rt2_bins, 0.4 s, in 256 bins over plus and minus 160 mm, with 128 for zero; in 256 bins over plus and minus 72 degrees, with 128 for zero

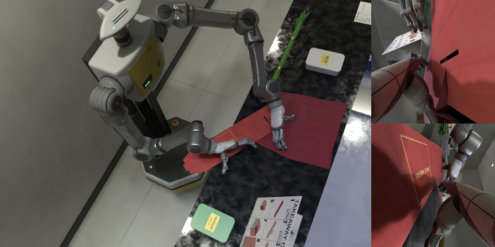R 617 -159 11, 70 -30 -65, 44 90 6, 104, tips 6 -39 114, 25 143 111, 7 143 112, -12 143 108. L 768 64 -4, 71 2 -71, -9 99 -6, 104, tips 6 39 114, 25 -142 112, 7 -143 112, -11 -143 108. Base. Camera 846 -624 1451, -34 33 -88, 88 45 -17

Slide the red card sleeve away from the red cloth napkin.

0 118 129 121 128 128 109 0 128 128 128 128 128 128 128 128 128 128 128 128 128 128 128 128 128 128 0 128 128 128 128 128 128 128 128 128 128 128 128 128 128 128
